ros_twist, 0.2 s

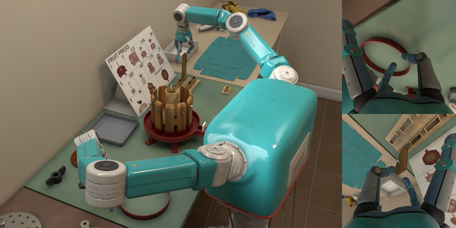R 617 -460 955, 3 -20 -98, 98 18 0, 25, tips 0 -18 123, 96 0 108, 0 20 124, -92 0 112. L 369 352 833, -29 -18 -94, 79 52 -34, 20, tips 0 17 123, 96 0 108, 0 -16 123, -93 0 111. Base. Camera -257 950 1760, 45 -67 -59, -83 -56 0

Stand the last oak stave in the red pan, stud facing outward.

right_twist: {linear: {x: 0.001, y: 0.000, z: -0.087}, angular: {x: 0.00, y: 0.00, z: 0.00}}
right_gripper: {position: 0.015}
right_thumb: {thumb_x: 0.000, thumb_y: 0.021, thumb_z: 0.000}
right_index: {index_x: 0.000, index_y: 0.000, index_z: 0.000}
right_middle: {middle_x: 0.000, middle_y: -0.019, middle_z: 0.001}
right_ring: {ring_x: 0.000, ring_y: 0.000, ring_z: 0.000}
left_twist: {linear: {x: 0.000, y: 0.000, z: 0.000}, angular: {x: 0.00, y: 0.00, z: 0.00}}
left_gripper: {position: 0.020}
left_thumb: {thumb_x: 0.000, thumb_y: 0.000, thumb_z: 0.000}
left_index: {index_x: 0.000, index_y: 0.000, index_z: 0.000}
left_middle: {middle_x: 0.000, middle_y: 0.000, middle_z: 0.000}
left_ring: {ring_x: 0.000, ring_y: 0.000, ring_z: 0.000}
cmd_vel: {linear: {x: 0.000, y: 0.000}, angular: {z: 0.00}}
